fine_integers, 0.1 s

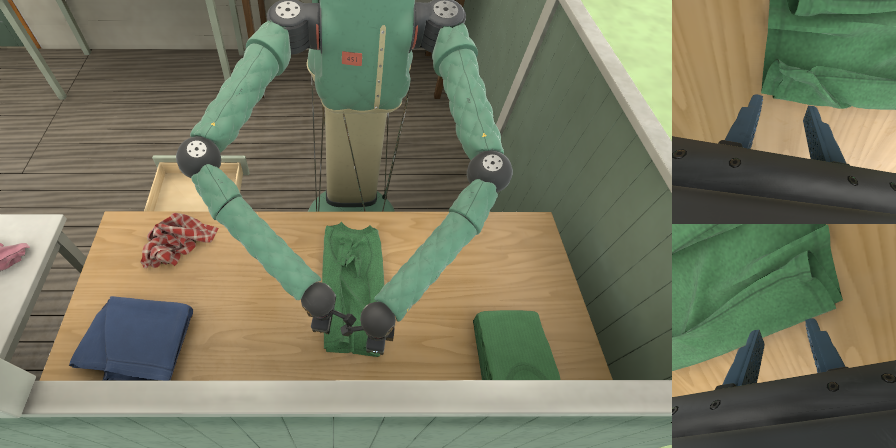R 889 -130 900, -12 12 -99, 97 -21 -14, 46. L 951 13 898, -10 8 -99, -98 19 11, 46. Base. Camera 1387 -121 2116, -57 1 -82, 2 100 1
88898,-13044,89978,-23207,-18626,289,4641,95057,1345,89803,19758,-24078,-1980,4572,0,0,0

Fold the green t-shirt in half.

92345,-12653,88779,-22301,-20556,860,4641,95334,1346,88797,21031,-22507,-1438,4572,5,-7,1
